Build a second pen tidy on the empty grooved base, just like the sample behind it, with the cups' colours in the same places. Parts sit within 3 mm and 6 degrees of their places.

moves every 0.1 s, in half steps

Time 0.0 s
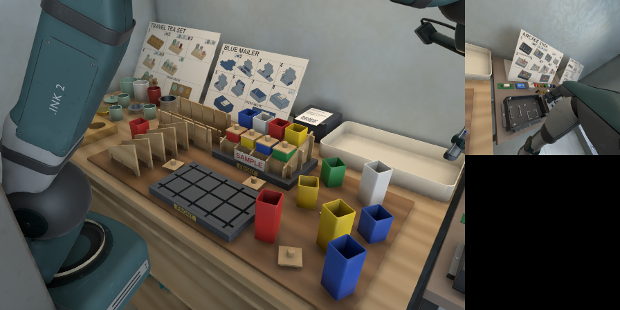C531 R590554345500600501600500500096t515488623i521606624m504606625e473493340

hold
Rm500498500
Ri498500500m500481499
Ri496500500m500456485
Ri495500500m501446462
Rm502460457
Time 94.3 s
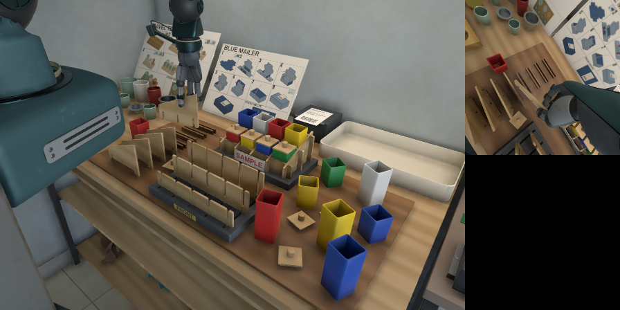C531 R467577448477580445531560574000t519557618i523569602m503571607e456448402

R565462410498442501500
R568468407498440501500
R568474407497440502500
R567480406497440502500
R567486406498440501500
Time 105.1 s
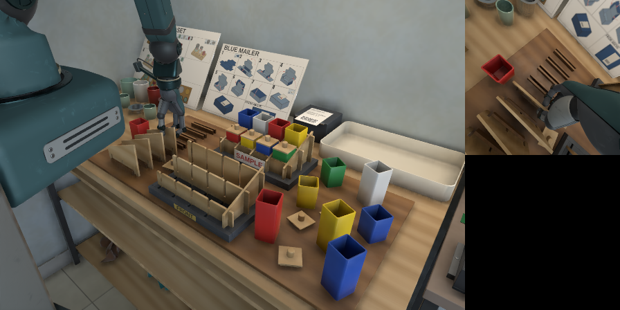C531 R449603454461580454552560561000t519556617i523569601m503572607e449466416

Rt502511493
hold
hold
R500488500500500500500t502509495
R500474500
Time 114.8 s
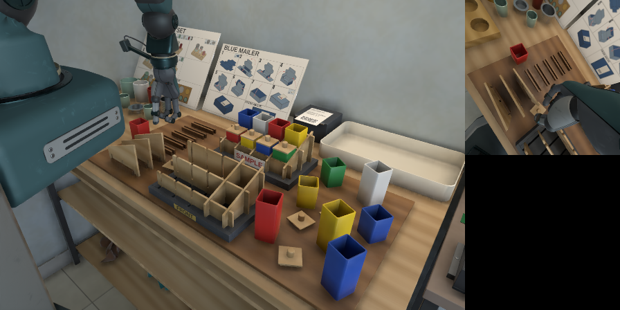C531 R450586440471579446538561570011t516545622i523570601m503572606e448449405

R453534541502540499500
R475538521502522499500
R493526507
hold
hold
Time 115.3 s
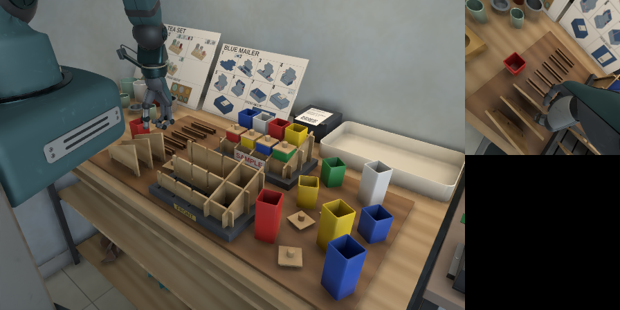C531 R443592446461580454551560561011t516545622i523570601m503572606e445455410

hold
hold
R500500500500502500500
hold
hold
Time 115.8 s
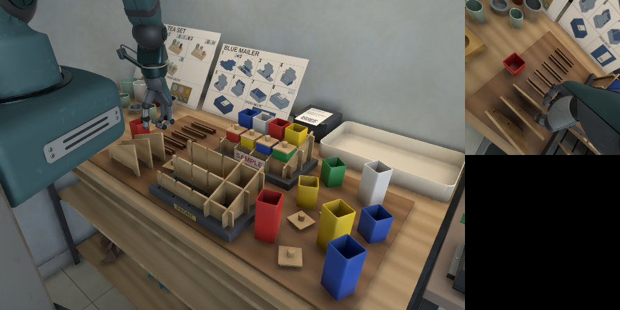C531 R442592446461580454552560561011t516545622i523570601m503572606e445455410

R501516502
R502532503
R501540502
R500538500
R499530498
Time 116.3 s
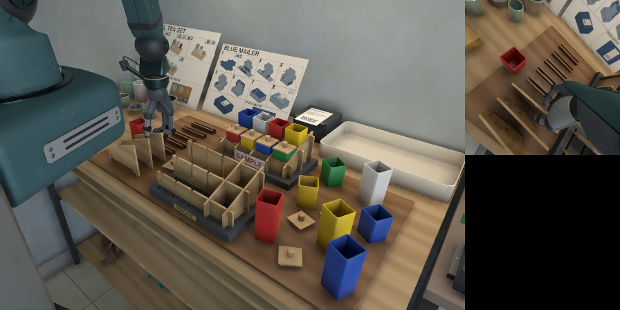C531 R443600446461580454552560561011t516545622i523570601m503572606e445461413

R498522497
R499512498
hold
hold
Rt502511495i501497501m501497501
Rt503512495
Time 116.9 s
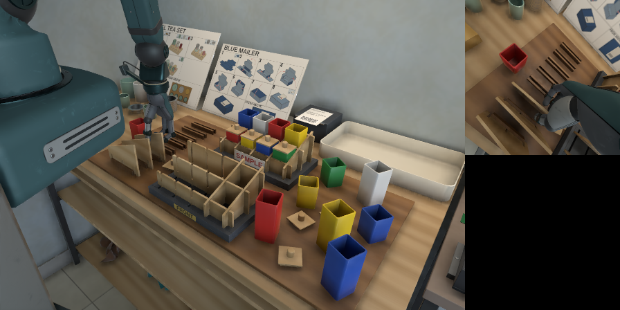C531 R442603446461580454552560561008t517548621i523569601m503571607e445463415

Rt502510495i500497501m501497501
Rt502506496i500497501m501497501
Rt502509494
Rt502511493i500497501m501497501
Rt502512493
Ri499497501
Rt501512493
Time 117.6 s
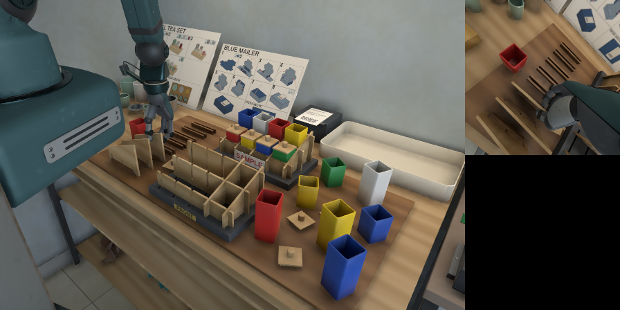C531 R443603446461580454552560561000t519553618i523565603m505569608e445463414

hold
hold
R499488498
R499476498
R499464498
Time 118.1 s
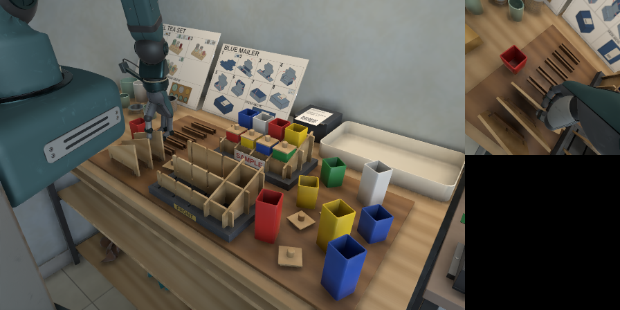C531 R442600446461580454552560561000t518553619i523565603m505569609e445461413

R501460497
R500472500
hold
hold
hold
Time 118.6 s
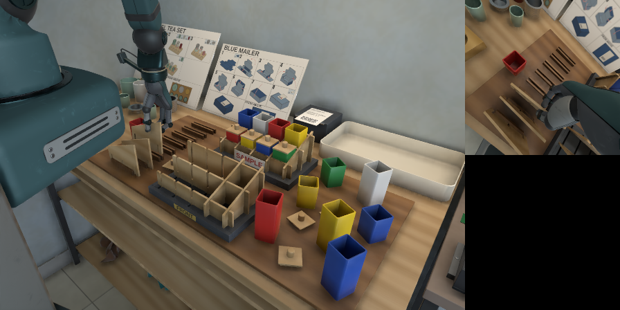C531 R442595446461580454552560561000t518553619i523565604m505569609e445457411

R505474497500496500500
R511448491500490500500
R529428474500472500500
R545422459500454500500
R561430448500442500500
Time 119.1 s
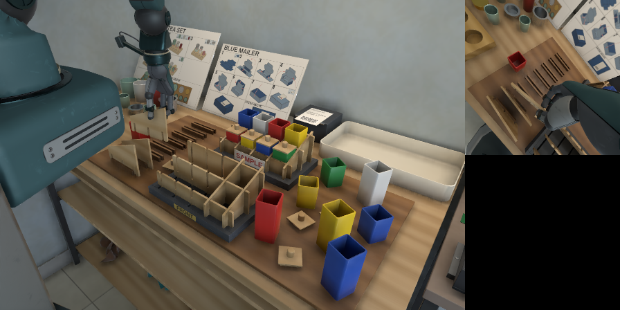C531 R448582441470580448540560570000t518553619i523565604m505569609e447446403

R569444441498434501500
R572460438498430501500
R571470437498428501500
R571478437498428501500
R571484437500428500500
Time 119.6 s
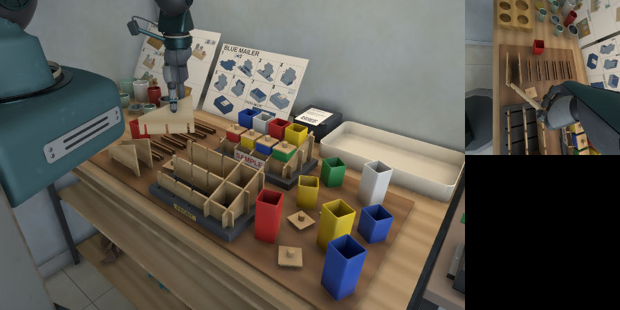C531 R466572426503580440497560580000t518553619i523565604m505569609e454436390

R571490437500430500500
R571496437498430501500
R569506438498430501500
R565514443500432500500
R549526458500450500500
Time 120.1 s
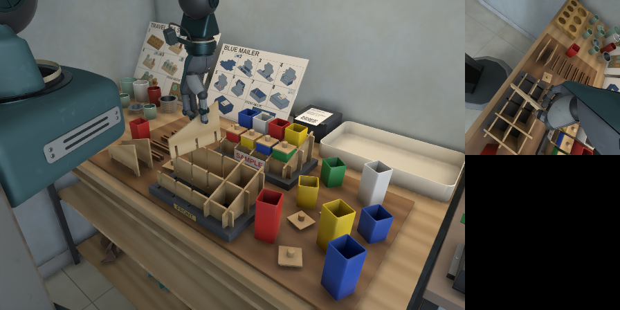C531 R487571408540580456447560559000t518553619i523565604m505569609e462434383

R528532477498470501500
R511524491
R503510498500496500500
hold
hold
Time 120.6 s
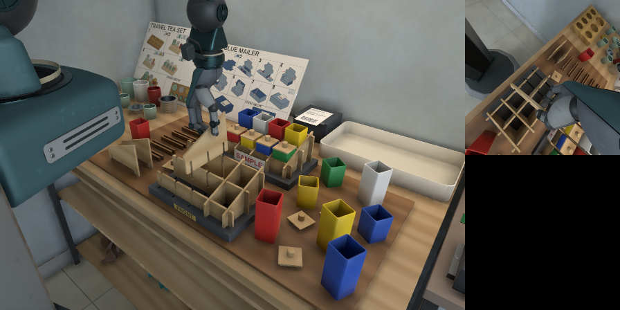C531 R491576405546580461439560551000t518553619i523565604m505569609e466436384

hold
hold
hold
R498504501500502500500
R497510502
R498514501
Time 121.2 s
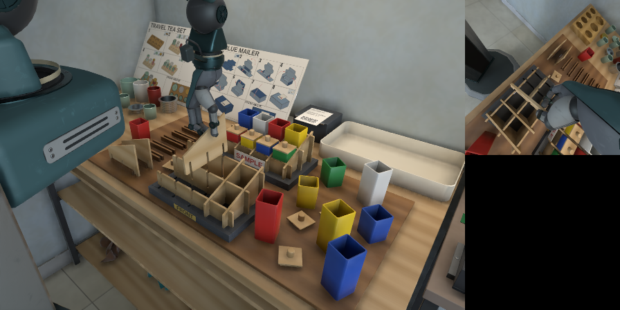C531 R491577405546580461439560552000t518553619i523565604m505569609e466437385

R500514500
R499516498
R500520500
R500524500
R500528500t502512493
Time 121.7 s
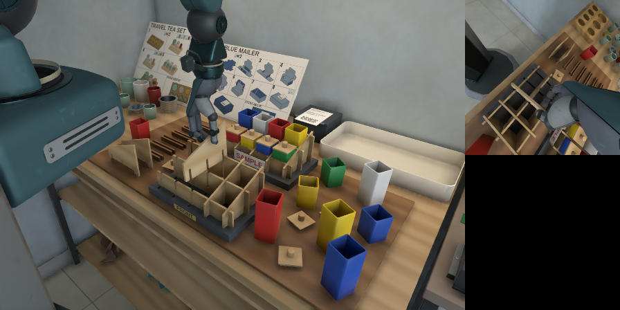C531 R491582405545580461439560552000t518553619i523565604m505568609e468440388

R502528499i500498500
R503528498
R505528497
R503528498
R503518501
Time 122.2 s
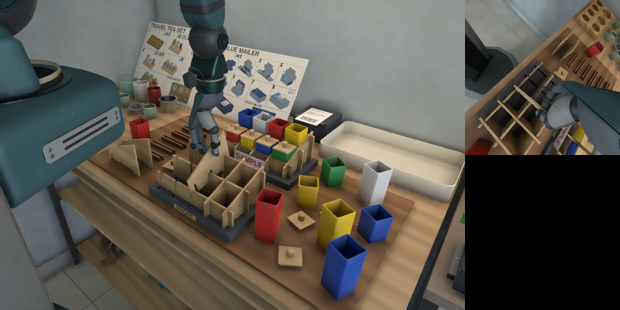C531 R491588405546580461439560552000t519553619i523566604m505568608e472446392

R502506499
hold
hold
R500500500
R500502500
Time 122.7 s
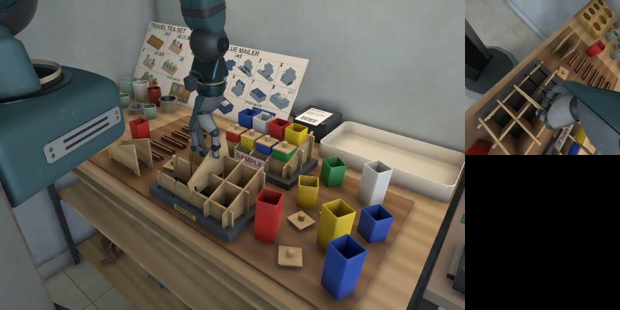C531 R492590405546580461439560552000t519553619i523566604m505568608e472447392

R500510500
R502520499
R501524497
R498524497
R497520495
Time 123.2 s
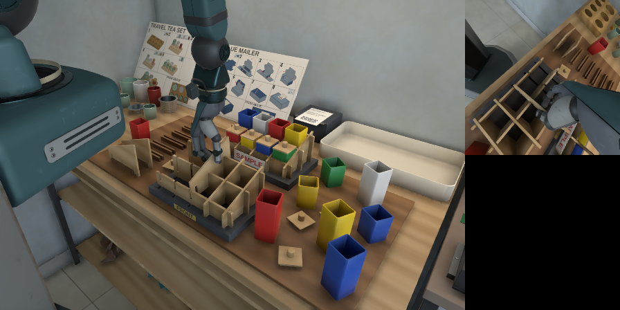C531 R492594405546580461439560552000t518553619i523565604m505568608e474450394

R496522493
R497526495
R497528495
R498524497
R499520498
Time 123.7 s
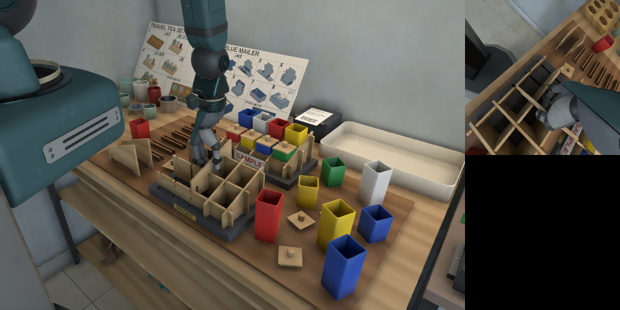C531 R492599405546580461439560552000t519552619i523565603m505568608e476454396

hold
R499510498
hold
Rt500508496
hold
hold
Rt499509496
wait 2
R500500500
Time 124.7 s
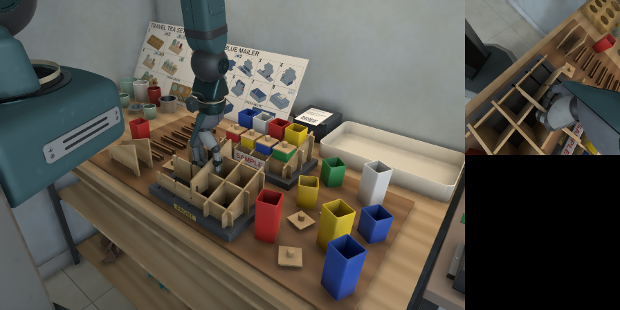C531 R492600405546580461439560552000t518551619i523564603m505568608e476455397

R500492500
R500474500
R499454498
R501444497
R501442497
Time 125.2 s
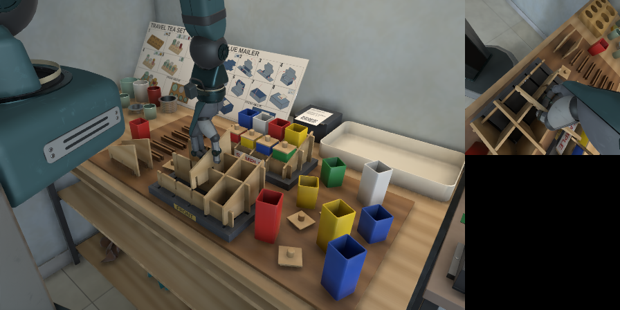C531 R492592405546580461439560552000t517553619i523566604m505569609e473448393

R501446502t502508496
R501452502
R500470500t503507497
Rm500499500
hold
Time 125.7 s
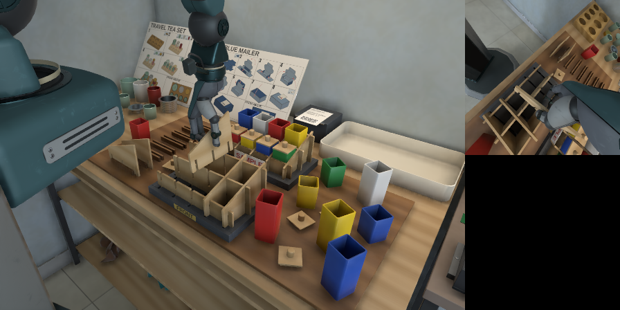C531 R492582405546580461439560552000t518552619i523566605m505568609e469441387

hold
hold
hold
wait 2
R492492495
R485484491
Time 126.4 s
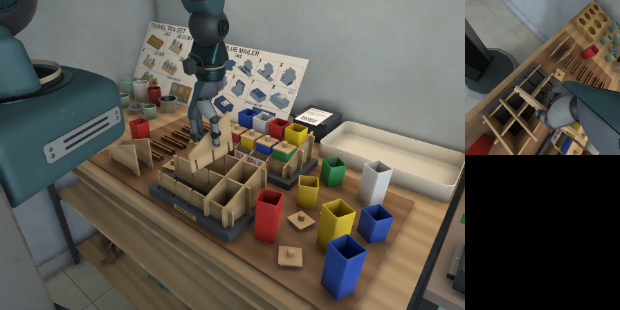C531 R491582404546580461439560552000t518553619i523566605m505568609e469440387

R482492490502500499500
R485504491
hold
hold
R500500500
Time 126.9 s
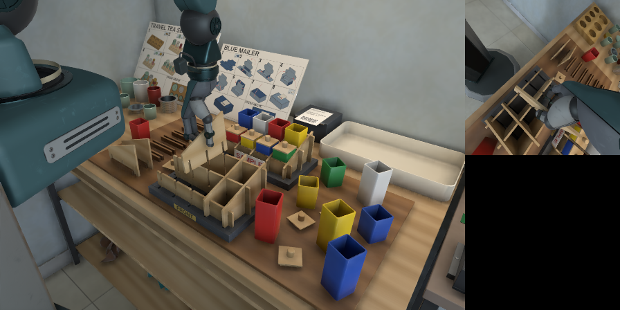C531 R488581403546580461439560552000t518553619i523566605m505568609e467439387

hold
hold
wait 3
R500506500
R500512500502498499500
R498516501
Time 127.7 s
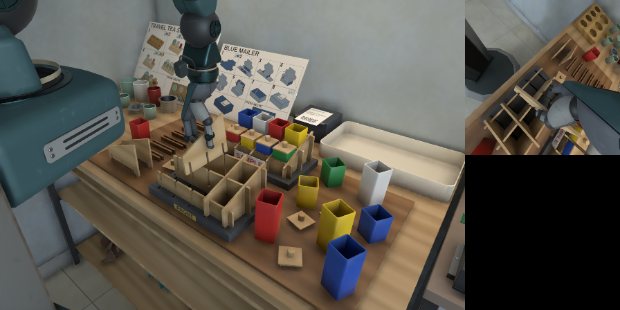C531 R489583403546580462439560552000t518553619i523566605m505568609e468440387

R497516499
R500516500
R500520500
R499526498
R500528500
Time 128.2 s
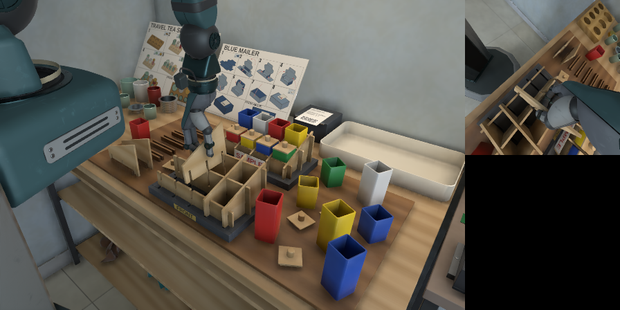C531 R488589403547580462439560552000t518553619i523566605m505568609e470444391

R502528499
R505528497
R507530496t500507496
R507528496t499508496
R504518495t498508496
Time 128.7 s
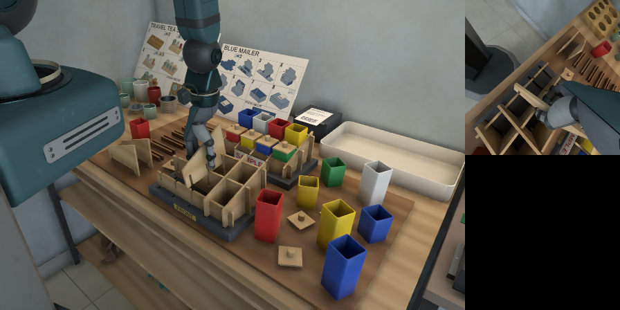C531 R489595402547580462439560552000t519552619i523565604m505568609e473449394

hold
Ri500499501
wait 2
R502502499
R502496499
R503484498
R502472499t501507496
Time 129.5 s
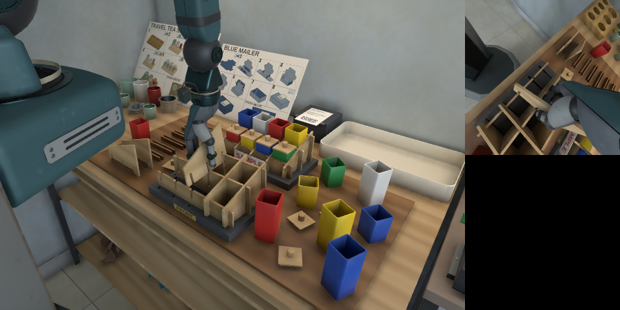C531 R489593402547580462439560552000t517553619i523565604m505569610e473449394

R500464500t502507497
R499464498
R500476500t502507497m500499500
hold
hold
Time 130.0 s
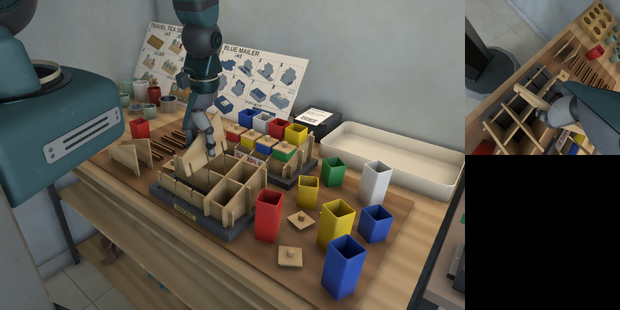C531 R489587402547580462439560552000t518553620i523566605m505569610e470443390

hold
hold
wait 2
R499504506495504503500
R498506508492506505500
R500510507
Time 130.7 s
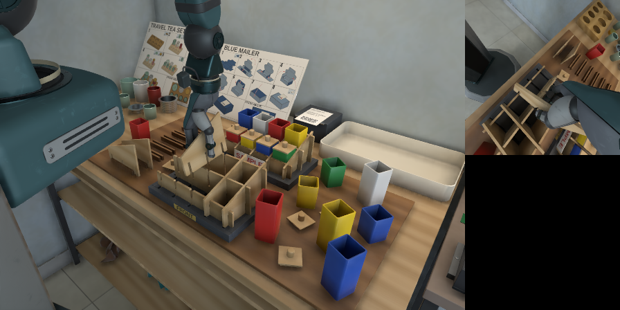C531 R489588403545580460439560552000t518553620i523566605m505569610e471445391

R499514503498502501500
R500518500
R500522500
R500524500
R500528500
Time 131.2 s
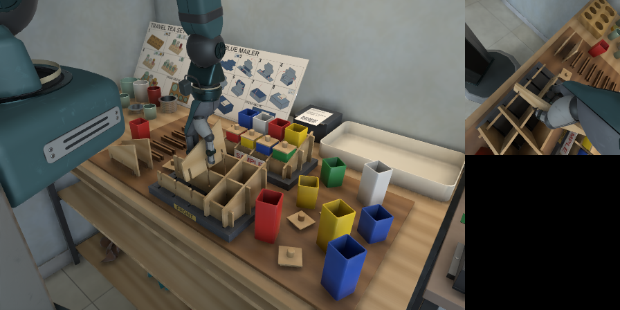C531 R489593403543580458439560552000t518553620i523566605m505569610e473449394

R502530499
R503530498
R507534496
R507542493t500508496
R509540492
